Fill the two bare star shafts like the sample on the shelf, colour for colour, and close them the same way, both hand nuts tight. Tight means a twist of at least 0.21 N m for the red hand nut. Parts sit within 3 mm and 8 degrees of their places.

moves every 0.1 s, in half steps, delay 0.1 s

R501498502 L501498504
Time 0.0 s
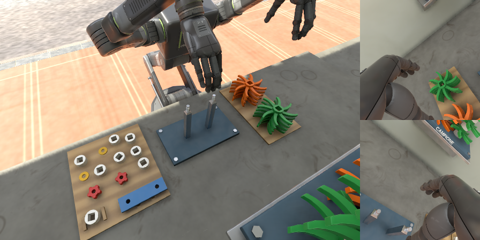C554 R515579351500600500547500412096t515488623i521606624m504606625r487607622l472604602e439573389 L575566388500600500453500588096t515512623i521394624m504394625r487393622l472396602e600555470

B500497500
B501487500
B501475500
B502463500
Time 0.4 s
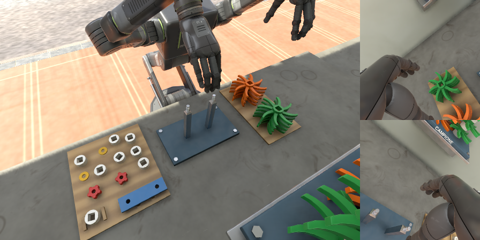C554 R513578350499600500547500412096t515488623i521606624m504606625r487607622l472604602e438573388 L574566388499600500453500588096t515512623i521394624m504394625r487393622l472396602e598555469

R489500498 B502453499
B503446499
B503441499
B503440500
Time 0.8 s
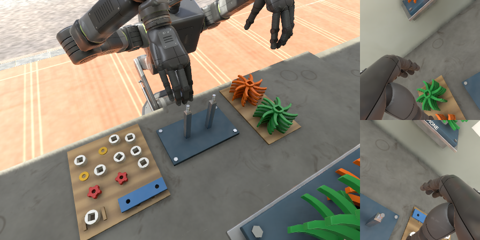C554 R493579338500600500547500411096t515488623i521606624m504606625r487607622l472604602e421573378 L554566376500600500453500588096t515512623i521394624m504394625r487393622l472396602e582555459

B503443500
B503445500
B502452499
L504498505 B501461499
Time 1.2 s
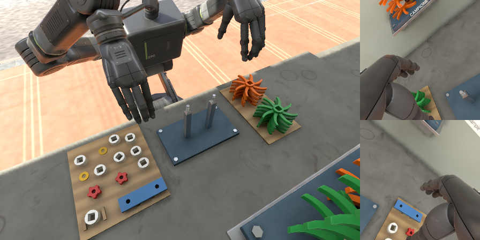C554 R472579325500600500547500411096t515488623i521606624m504606625r487607622l472604602e399573365 L532566363500600500453500588096t515512623i521394624m504394625r487393622l472396602e560555446

B501472500
B501483500
hold
hold
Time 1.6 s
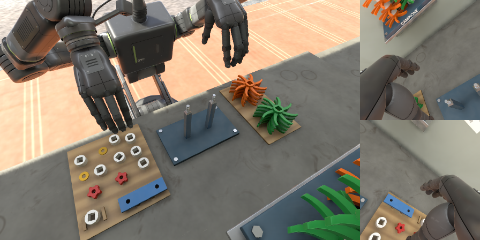C554 R462579320500600500546500411096t515488623i521606624m504606625r487607622l472604602e388573359 L522566357500600500454500589096t515512623i521394624m504394625r487393622l472396602e549555439

hold
hold
hold
hold
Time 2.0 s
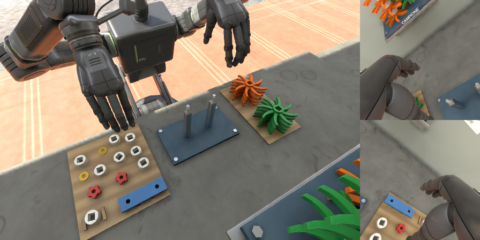C554 R463579320500600500546500411096t515488623i521606624m504606625r487607622l472604602e387573359 L523566358500600500454500589096t515512623i521394624m504394625r487393622l472396602e548555439

hold
hold
R501496504
R498484507e504496499 L498486507e501510485
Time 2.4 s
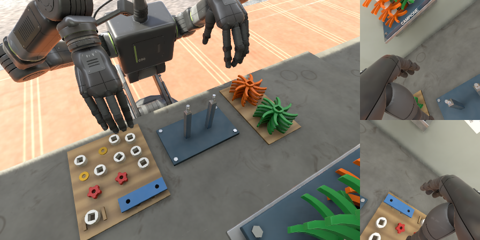C554 R462579320500600500546500411096t515488623i521606624m504606625r487607622l472604602e387573359 L523566357500600500454500589096t515512623i521394624m504394625r487393622l472396602e548555439

R497464510497500499500e507482502 L495464510497500499500e500512472
R499448509e507466508 L495448508e492504467
R498444507e511458511 L498446507e484496470
R501450502e512460510 L503452501e478496470
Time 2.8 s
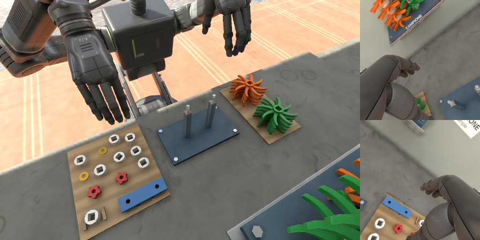C554 R462570321501600499547499411096t515488623i521606624m504606625r487607622l472604602e388569360 L522558359501600499454501589096t515512623i521394624m504394625r487393622l472396602e547556434

R503462497e512464508 L505464496e478500470
R504476494e507470506 L504478494503500501500e482502475
R505496496503500501500 L505496496e486514475
Le491516482
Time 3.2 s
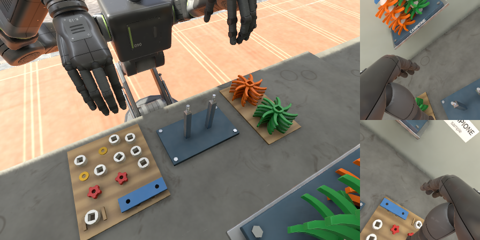C554 R462563320500600500547500411096t515488623i521606624m504606625r487607622l472604602e389561362 L522551358500600500454500589096t515512623i521394624m504394625r487393622l472396602e543555429

hold
hold
hold
R498494505
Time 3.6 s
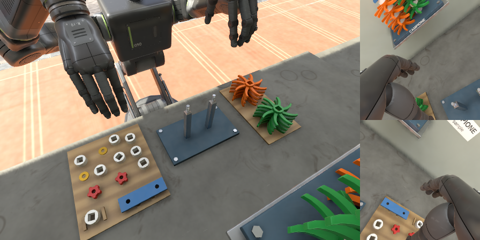C554 R463565320500600501546501411096t515488623i521606624m504606625r487607622l472604602e390561361 L523552357500600500453500589096t515512623i521394624m504394625r487393622l472396602e542558427

Li499500500m500507500r500502500
Li497500500m500533494r500520501l501508504
Li495500500m501555473r501551487l503537506
L501498502m502549457r502561457l507561486
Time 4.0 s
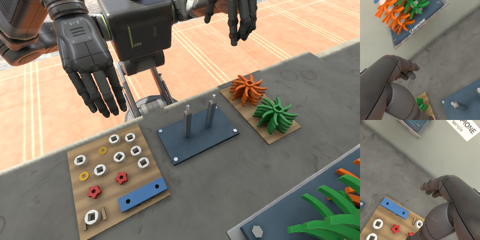C554 R462564320500600501546501411096t515488623i521606624m504606625r487607622l472604602e390561362 L523552357500600500454500589091t515512623i519394624m504418622r488408623l473402605e542557427

Li497500500m502525462r502540448l506552460
Lm501507480l504524456
Lm500502493r501501488l500503472
L501498504m500501495r500500498l500500492
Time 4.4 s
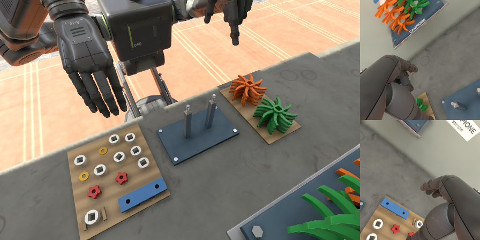C554 R462564320500600501546501411096t515488623i521606624m504606625r487607622l472604602e390561362 L522552357500600500454500589072t515512623i515395624m506456579r490460570l479462566e542557427

Lr500500498l501500498
Ri499500500m500493500r500499500 Ll501500498
Ri497500500m500467494r500480501l501492504 Lr500500498l500499498
Ri495500500m501445473r501448487l503463506 Lr500500498
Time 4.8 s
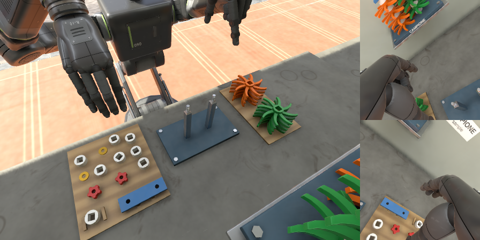C554 R462564320500600501546501411096t515488623i520606624m504601625r487605622l472604602e390561362 L523552357500600500454500589072t515512623i515395624m506457575r490460568l479461560e542557427

Rm502451457r502438457l507439486
Ri497500500m502474462r502461448l506448460
Rm501493480r502488463l504476456
Rm500498493r501499488l500497472
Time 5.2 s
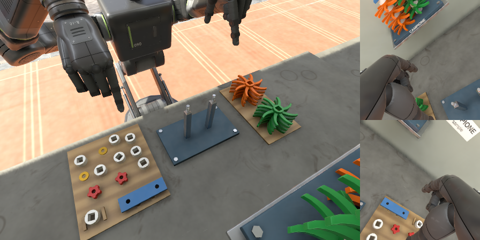C554 R462564320500600501546501411071t515488623i516605624m506544581r490540575l479538578e390561362 L523552357500600500454500589072t515512623i515395624m506457575r490460566l479461560e542557427

Rm500500495r500500498l500500492
R500500504t500502501i500499501m500500496r500500498l501500498 L502498506t500498500i500501500
R489514504500506496500r500501497l500500498 L509500514493500503500e525504514
R474532504501514491500i500498501r500500497l500501498 L520504525485498506500t500498500i500504501e553516533
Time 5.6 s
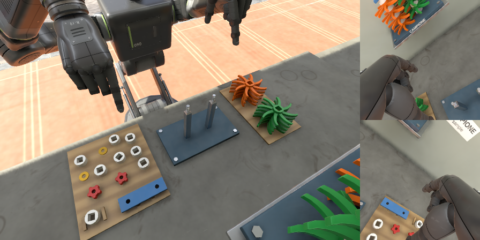C554 R462565320500600501546500411070t515489623i515604624m506544575r490540568l479538562e389561362 L523552358500600500454500589070t515511623i515396624m506457575r490460566l479461560e542557427

R458552503501520485500t500503501i500498501 L534510539476498509500t500497501e577524552
R448568505501526480500t500509502i500492502m500500498r500500498l500501498 L541514551469498514500t500493501i500507501e594534573
R444574504501528480500t500506501i500495501m500500499r500501500l501500500 L546518553467496515500t500491502i500508502m500500499r500499499l500500499e595538586
R441570503501528480500m500500501r500500501e452532509 L547514555465496515500t500497500i500503500e584544592
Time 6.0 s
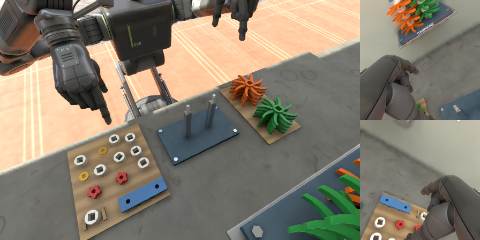C554 R453578320512599500531496405059t515495625i515596627m506544573r490540565l479539559e376570362 L530555365493598480451514586061t515505624i515402625m506457575r490460566l479461560e558562438

R442574505503528480500t500501499m500500501r500500501l500500501 L545518556465498515500t500497500i500502500e571558586
R439578504502528478500t500505499i500501498 L547518555465498515500t500496501i500504501
R439574504502528478500t500503499i500497498 L544516554465496515500t500499500i500501500r500500501l501500501
R439578504503528480500t500504500 L545520556465496515500t500494500i500506500
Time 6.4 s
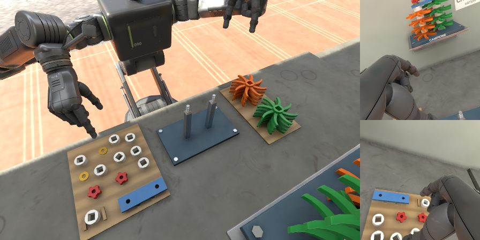C554 R441594320527596497509495401053t515500624i515593627m506544574r490540566l479539560e359580368 L539558375483588455447530579054t515500625i515407626m506457574r490459566l478461559e574574457

R444574504503528480500t500506500 L546518553465498515500t500492499i500508499
R441576503504528481500i500495500 L548520553465498515500t500497500i500502500r500500499l500500499
R441576503502526482500t500505500i500494500 L543520550467496515500t500501500i500499500r500500499l500500499
R438580504502524482500t500505500i500494500 L539518547468496512500t500497500i500503500
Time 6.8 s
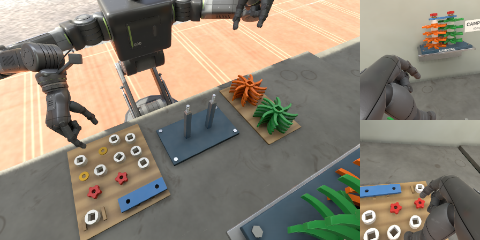C554 R429610320540591492488497401044t515506624i515588625m506544574r490540566l479539560e344588378 L548562385476571434441543568046t515495625i515412626m506457574r490459566l479461559e581589479

R438582504501520487500t500505500i500495500 L529512536476498509500t500493500i500507500
R439580502500516489500t500504500i500496500 L517506523485500506500t500499500i500500499
R440580499500510494500t500501500i500498500 L508502510t500492500i500507500m500500499r500500499l500500499
R441580501t500506500i500494500m500500499r500500499l500500499 Lt500498500i500503500m500500501r500500501l500500501
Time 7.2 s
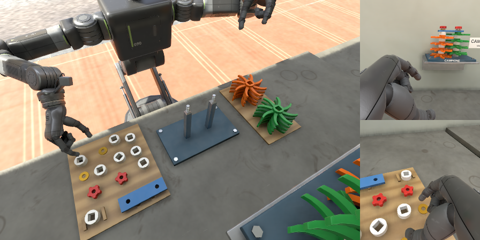C554 R416627321548587487474499403036t515511624i515581625m506544574r490540566l479539560e333591391 L554564391473559424437550560041t515491625i515415625m506457574r490460566l479461559e581595499

R447570501t500501500i500499500m501500500 Lt500498500i500504500m500500501r500500501l500500501
R460552502t500503500i500496500m501500500 Lt500499500i500504500
R477528502t500499500i500502500m500500501l501500500 Lt500490499i501511499m500500498r500500498l500500498
Rr500500501 Lt500501500i500500499m500499500r500501500l501500500
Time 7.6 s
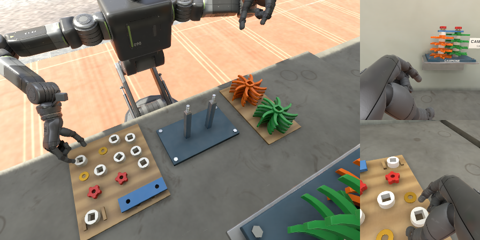C554 R406641321548587487474499404031t515514624i515578625m507544574r490540566l478539559e328590400 L553564391473559424438549561033t515487625i515422626m506457574r490460566l479461560e581595500

Lt500501500i500495500m500500501r500500501
Lm500500501r500500501l500500501
Lt500501500
hold
L501498502
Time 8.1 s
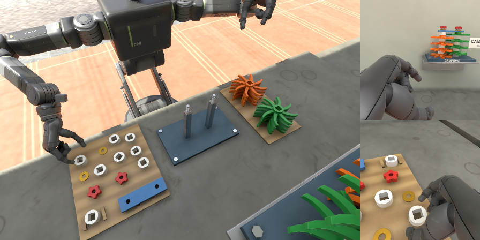C554 R406642321548587486474499404033t515513624i515580625m506544575r490540566l479539559e328590400 L554564391473559424438549561034t515487625i516420625m506456574r490460566l478461560e581595500

R501496502 L501496502
hold
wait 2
R496518491502498499500 L510526509
R493538481501496497500 L519554516
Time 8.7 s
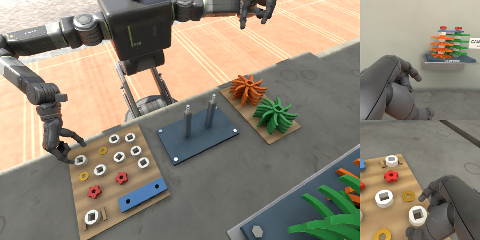C554 R406641321548587486474499404033t515513624i515580625m506544575r490540566l479539559e328590400 L554564391473559424438549561034t515487625i516420625m506456574r490460566l478461560e581595500

R494544485 L526578522
R498534494500498500500t500503500i500497500 L528586524
R500520500t500509500i500492500 L531590525503500501500
Rt500512500i500488500 L530592523508500503500
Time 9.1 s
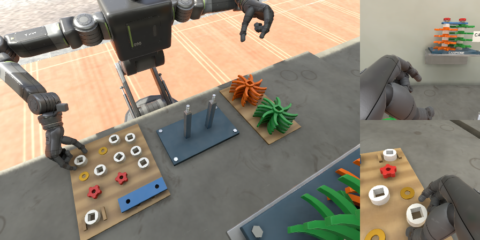C554 R405650318549586488476501403033t515514624i515579625m506544575r490540566l479539559e329591398 L559579395473559424437550560034t515487625i516420625m506456574r490460566l478461560e577592517

Rt500502500i500498500m500500499 L531590520517502504500
R500494500t500507499i500493499m500500498r500500498l500500499 L533588520523504504500
R500472500t501514497i502486497m500500497r500500497l500500497 L532580518530504506500
R504448500t501519495i502481495m500500497r500500497 L527572515534502506500
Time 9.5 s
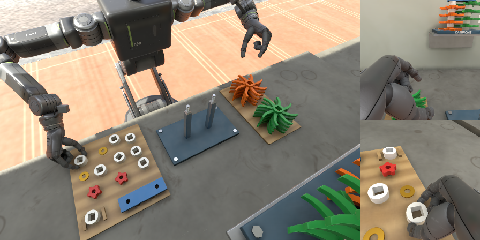C554 R405650318549587488476501403022t515521624i515572625m506544574r490540566l479539559e329591398 L565599400470566431437541566034t515487625i516420625m506456574r490460566l478461560e572586527

R531432508m500500497r500500497l501500497 L525566514534504506500
R560430516500498500500t502520495i502480494m500500497r500500497 L522564513534504506500
R581438523500496500500i502480495m500500497r500500497l500500498 L521560511535504508500
R590446524500494500500m500500497r500500497l500500498 L521558509534504506500
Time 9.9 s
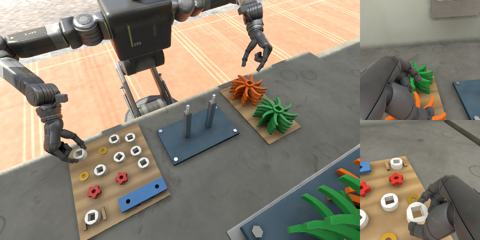C554 R411638320549587489476500403019t515522624i515571625m506544570r490540562l479539555e330591396 L570614404465579449437521575034t515487625i516420625m506456574r490460566l478461560e573588525

R595448524m500500497r500500497l500500498 L518548508528504506500
R595448526500496500500e550500434 L514536508521502505500
R593448527500494500500m500500497r500501498l500501498e558494433 L508518505511500502500
R593446527e566490432
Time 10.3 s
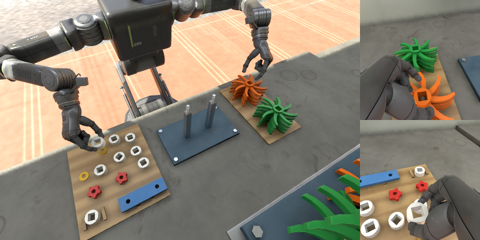C554 R431627325549587490480500402020t515522624i514571625m506544566r491540558l479540553e339593384 L574625406460586468439501579034t515487625i516420625m506456574r490460566l478461560e576593520

R593450527500496500500
R593446527499494498500t501520495m500501498r499501499l500501499 L498496501
R593448527
R592450527500496500500
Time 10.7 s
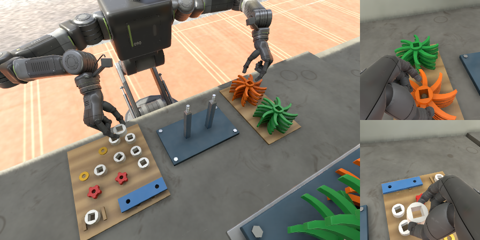C554 R451616330549587492483500401020t515522624i514571625m506544563r490541557l479541551e354590370 L574626406460586469439500579034t515487625i516420625m506456574r490460566l478461560e576594519

R593448527500494500500r500502499
R593448527e597466461
R592452527499496498500
R597456530499496498500
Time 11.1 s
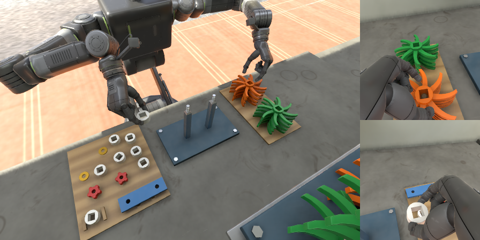C554 R471606336549587494486501401020t515522624i514571625m506545562r490543556l478541551e374585360 L574626406460586469439500579034t515487625i516420625m506456574r490460566l478461560e576594519

R599466529
R599478529500498500500
R591492525500498500500
R577500522
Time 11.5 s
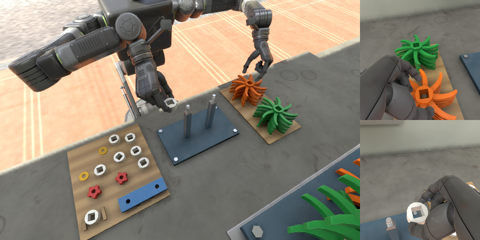C554 R493599342550587495489501401020t515522624i514571625m506545562r490543556l478541551e397579356 L574626406460586469439500579034t515487625i516420625m506456574r490460566l478461560e576594519

R544502513
hold
hold
hold
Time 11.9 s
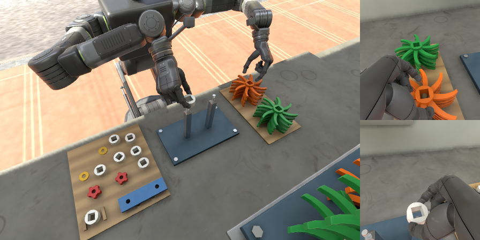C554 R504599345550587495489500401020t515522624i514571625m506545562r490543556l478541551e408578356 L575626406460586469439500579034t515487625i516420625m506456574r490460566l478461560e576594519

hold
hold
hold
R494498502
